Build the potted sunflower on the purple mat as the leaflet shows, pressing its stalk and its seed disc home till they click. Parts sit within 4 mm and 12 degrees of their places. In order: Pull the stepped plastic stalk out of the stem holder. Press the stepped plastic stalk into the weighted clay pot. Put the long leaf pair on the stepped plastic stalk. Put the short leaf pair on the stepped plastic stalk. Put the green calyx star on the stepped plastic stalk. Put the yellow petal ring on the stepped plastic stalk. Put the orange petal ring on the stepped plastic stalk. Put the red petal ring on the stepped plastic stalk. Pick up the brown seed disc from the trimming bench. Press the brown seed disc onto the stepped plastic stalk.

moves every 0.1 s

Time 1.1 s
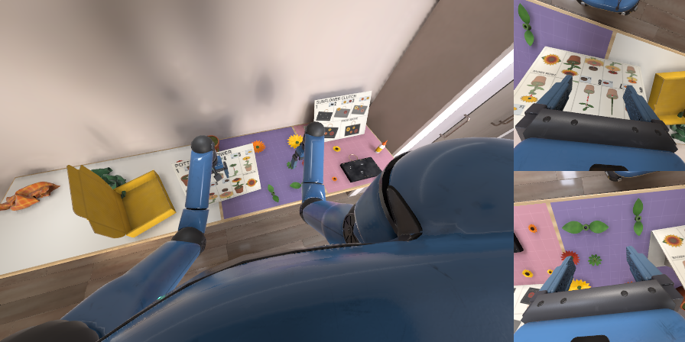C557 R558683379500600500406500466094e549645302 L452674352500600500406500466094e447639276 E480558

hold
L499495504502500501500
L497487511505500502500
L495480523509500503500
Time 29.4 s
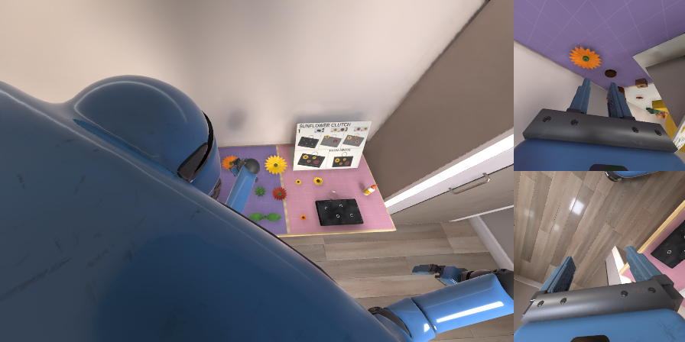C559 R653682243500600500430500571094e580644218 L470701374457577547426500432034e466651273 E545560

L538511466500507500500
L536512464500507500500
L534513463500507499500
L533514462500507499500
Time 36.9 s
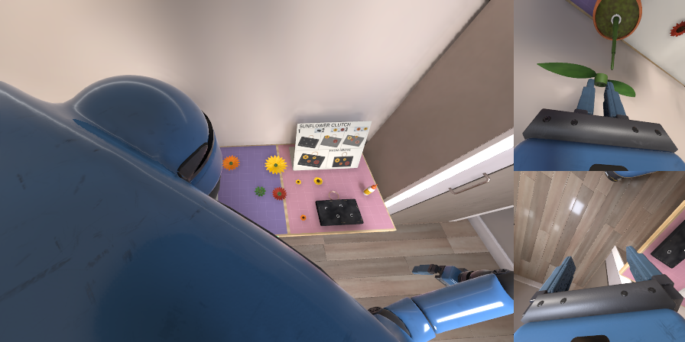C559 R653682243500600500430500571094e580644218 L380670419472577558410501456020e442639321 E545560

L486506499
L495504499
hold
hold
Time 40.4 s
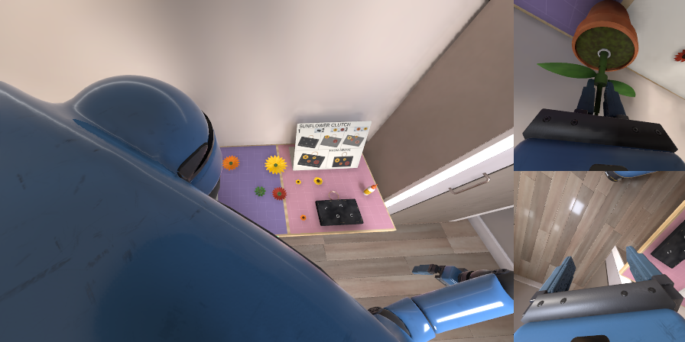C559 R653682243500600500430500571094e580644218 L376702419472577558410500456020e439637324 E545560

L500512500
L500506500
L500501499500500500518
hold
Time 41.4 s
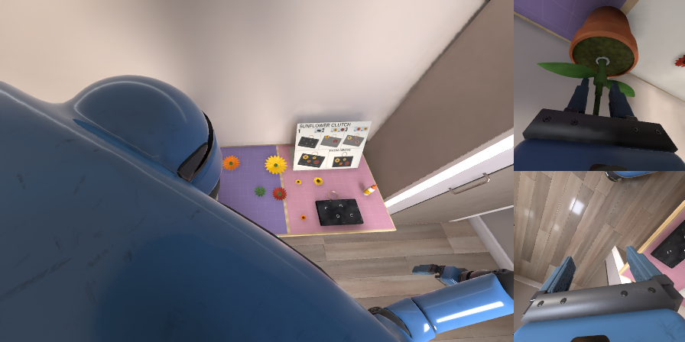C559 R653682243500600500430500571094e580644218 L376705419472577558410500456038e439636325 E545560

L504494493
L508487485
L510483480
L511481478500500500494
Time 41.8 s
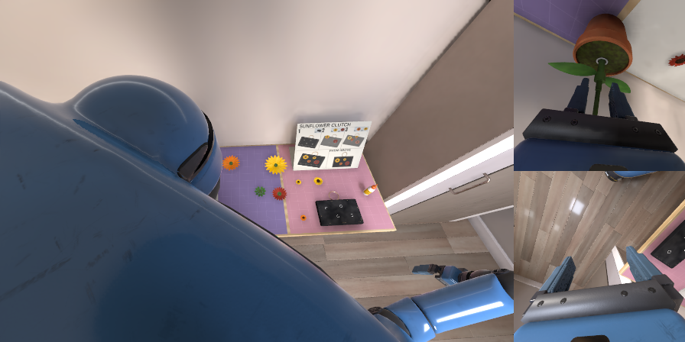C559 R653682242500600500430500571094e580644218 L379701413472577558410500456038e444641317 E545560

L516479476499499499500
L522477476497497499500
L532477479495495497500
L541478484492494495500
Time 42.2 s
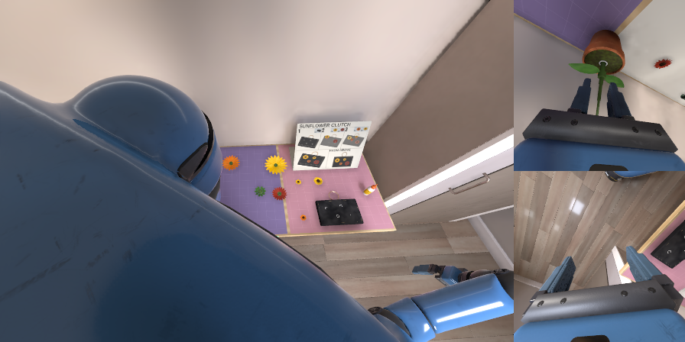C559 R653682243500600500430500571094e580644218 L389691403471580553412501452032e453647307 E545560

L547480489491492495500
L550484493492491495500
L552488494494490496500
L551491493496488497500
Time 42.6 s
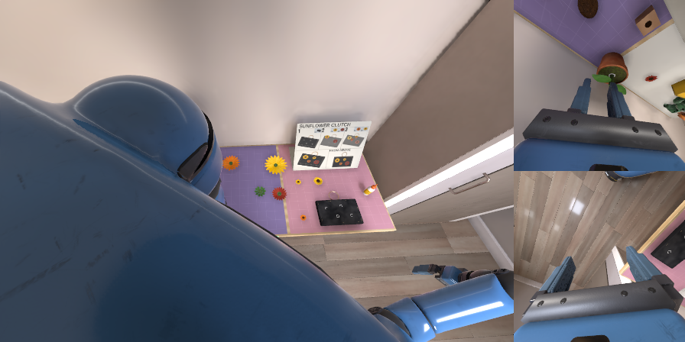C559 R653682243500600500430500571094e580644218 L410683399471587540420500441032e460649304 E545560

L551495490499487499500
L550498487501487501500
L548502482503487503500
L546506477505488505500
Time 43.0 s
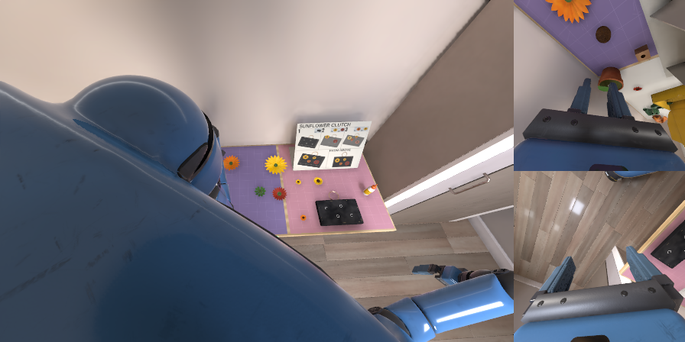C559 R653682243500600500430500571094e580644218 L432682392462586534433500426032e468651296 E545560

L541509471506488507500
L536511467507489509500
L531514464506490509500
L527516460505491508500
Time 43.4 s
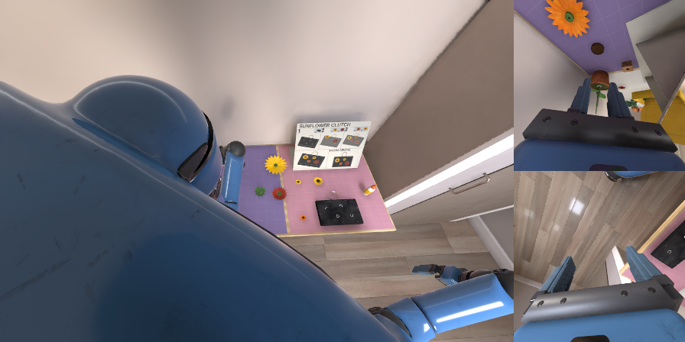C559 R653682243500600500430500571094e580644218 L449687378445576534447500415032e469652280 E545560

L523518457505492507500
L519519456504494506500
L515520454502495504500
L511521452500495502500
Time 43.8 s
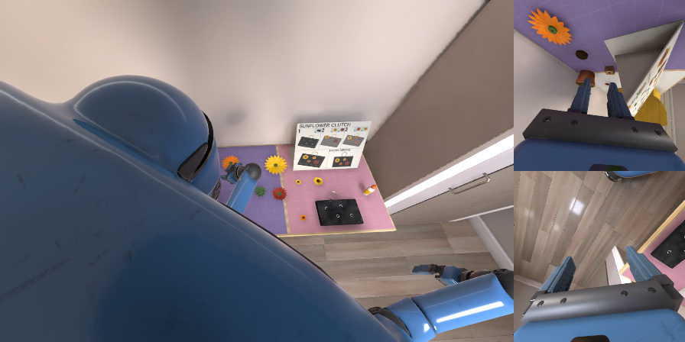C559 R653682243500600500430500571094e580644218 L458695358435568533455501411032e462650267 E545560

L508523451499496500500
L506523451498498497500
L504524451497499494500
L503526451496500492500
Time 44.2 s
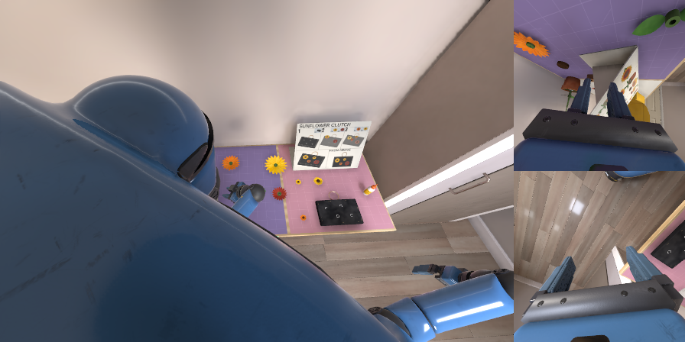C559 R653682243500600500430500571094e580644218 L460705337436571530459501409032e449646258 E545560

L501528452494502490500
L500529453493503488500
L499529459494503487500
L499527467494502489500
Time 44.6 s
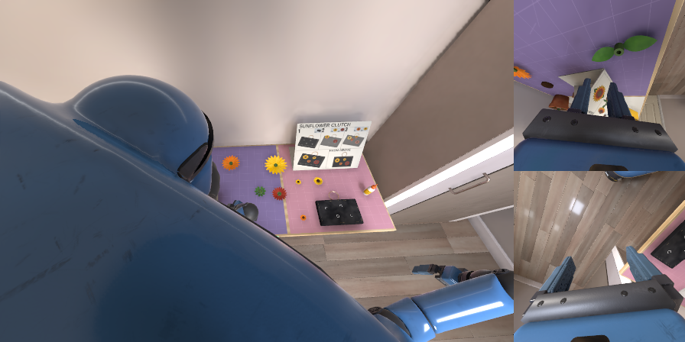C559 R653682243500600500430500571094e580644218 L460717317449582527455501411032e434639253 E545560

L500522479495501492500
L501516490
L502508496499500498500
hold
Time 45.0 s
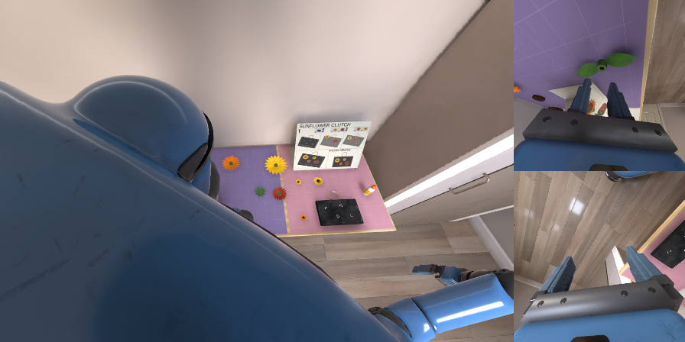C559 R653682243500600500430500571094e580644218 L460724311455586524454500411032e431637252 E545560

hold
hold
hold
L497509501
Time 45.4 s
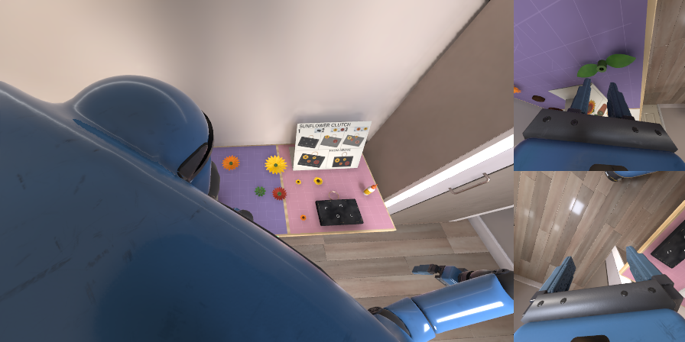C559 R653682243500600500430500571094e580644218 L460725311456586523454500411032e431637252 E545560

L495517503
L496518503499501500500
L498515501
L499512500
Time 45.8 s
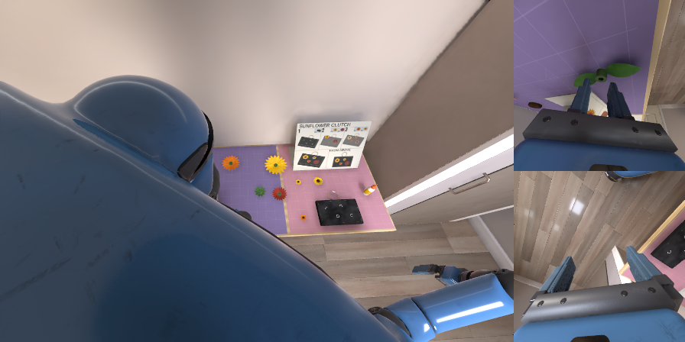C559 R653682243500600500430500571094e580644218 L458732312456587523453499412032e436639250 E545560

L500510500
hold
L500501500
hold
L500500500500500500468
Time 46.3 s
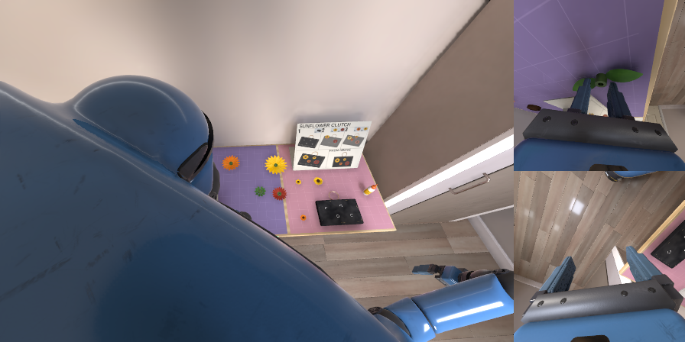C559 R653682243500600500430500571094e580644218 L459734312456587523453500412032e437640251 E545560

hold
hold
hold
hold
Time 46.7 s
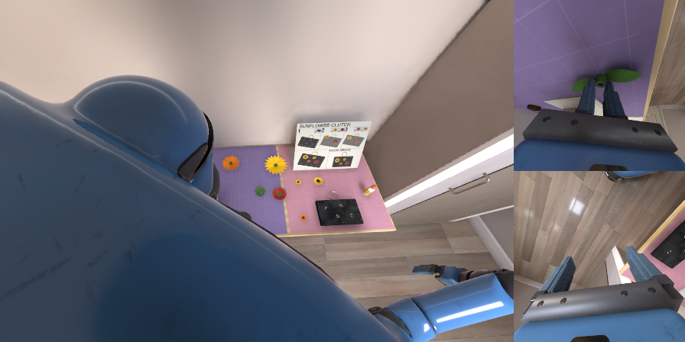C559 R653682243500600500430500571094e580644218 L459734312456587523453500412019e437640251 E545560

hold
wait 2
L500490500
L500479502
L500475511502499503500
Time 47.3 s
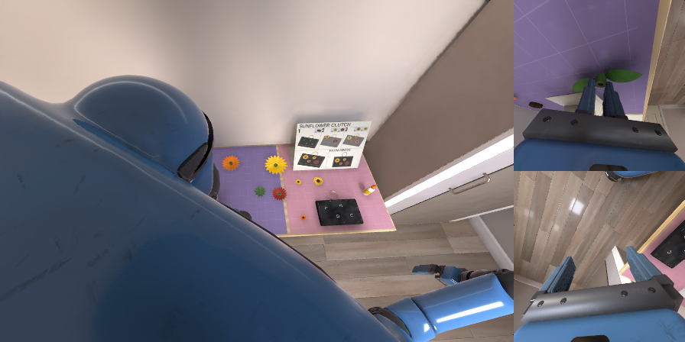C559 R653682243500600500430500571094e580644218 L459730312456587523453500412019e436638249 E545560

L500474523504498507500
L501474537505497511500
L501474547506496512500
L500475551505495511500
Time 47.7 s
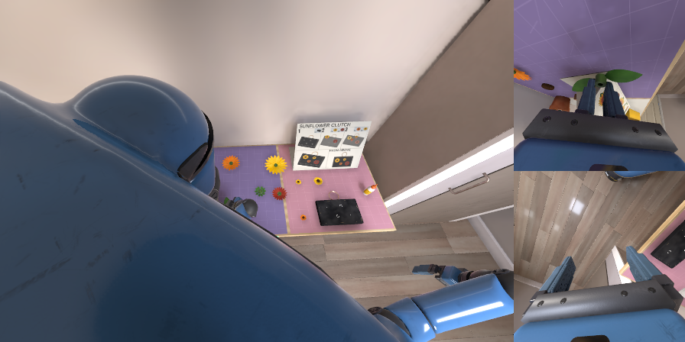C559 R653682243500600500430500571094e580644218 L459718327444578527457500410019e446643253 E545560

L499476551504495509500
L497477550502495506500
L495477549501496503500
L492477549500496500500
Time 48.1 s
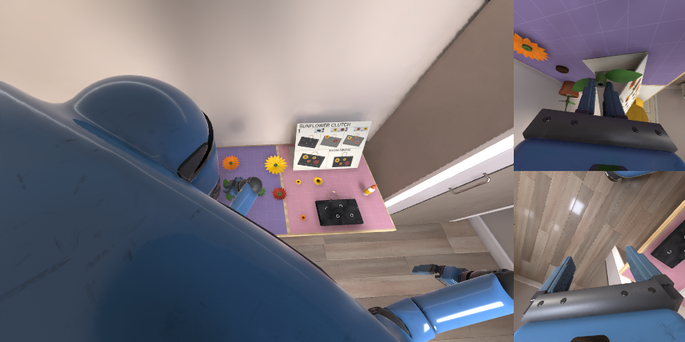C559 R653682243500600500430500571094e580644218 L458708349435572525464500407019e460650265 E545560

L489478548499496497500
L485478546499497495500
L482478545498497493500
L478478543497498491500
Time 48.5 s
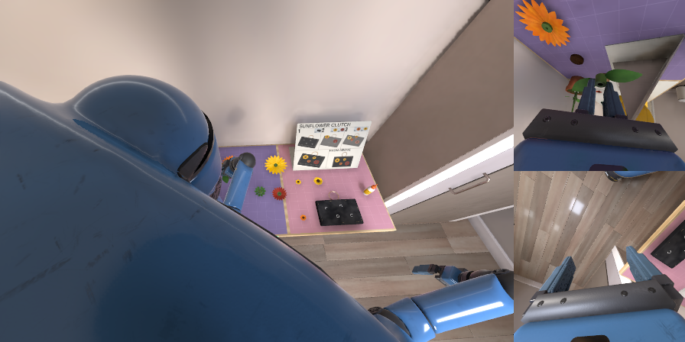C559 R653682243500600500430500571094e580644218 L451698370439577519469500405019e469652281 E545560

L474478540497499490500
L471479537497500490500
L468479535497501490500
L464480533498502491500
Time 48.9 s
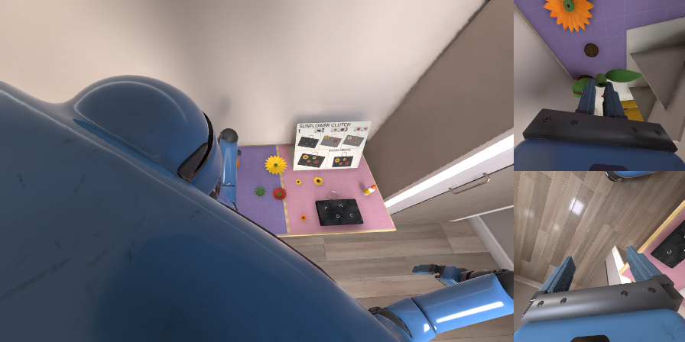C559 R653682243500600500430500571094e580644218 L439689387452587515469499405019e469651300 E545560

L462480530498503492500
L460481528498504494500
L457482526498505495500
L455483524499507497500
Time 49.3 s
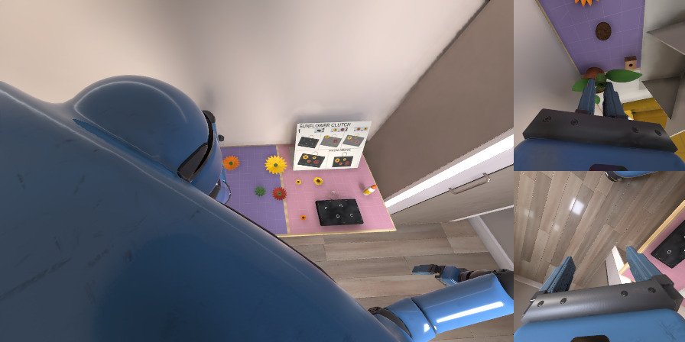C559 R653682243500600500430500571094e580644218 L421681400463592514464499407019e462645316 E545560

L454483522500508498500
L452484521500508500500
L451486519501508502500
L450487519502509504500
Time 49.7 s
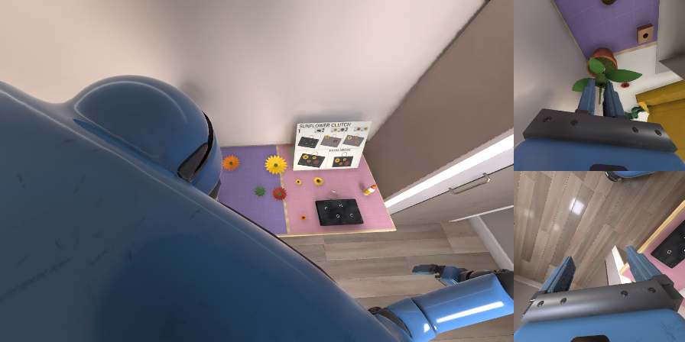C559 R653682243500600500430500571094e580644218 L400674410465592518452499412019e451638328 E545560

L450489518503510505500
L454492516504509505500
L461495513504508505500
L473500509503506505500
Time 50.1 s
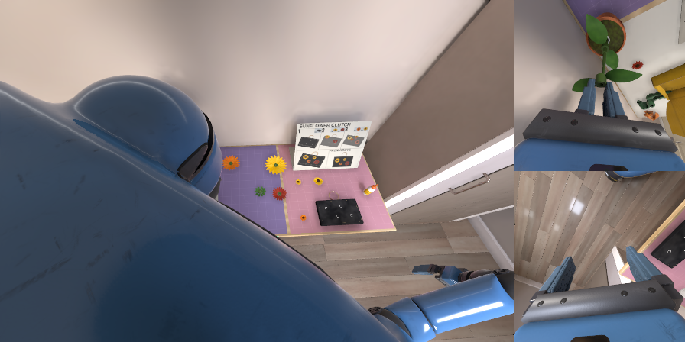C559 R653682243500600500430500571094e580644218 L379671417462588527441500420019e441632333 E545560

L484504505502503503500
L494503503
L499501501
hold
